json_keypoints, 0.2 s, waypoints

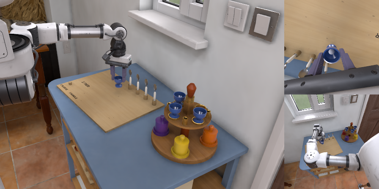R 749 214 93, 0 0 -100, -46 89 0, 43. Base. Camera 96 -630 644, 59 62 -51, 73 -68 3
{"arm": {"points": [749.1, 213.3, 212.8, 764.1, 185.4, 92.8, 734.7, 241.7, 92.8]}, "base": [0.0, 0.0, 0.000]}

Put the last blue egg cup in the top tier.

{"arm": {"points": [757.9, 119.6, 260.8, 770.3, 95.7, 140.7, 744.5, 143.7, 140.8]}, "base": [0.1, -0.3, 0.000]}
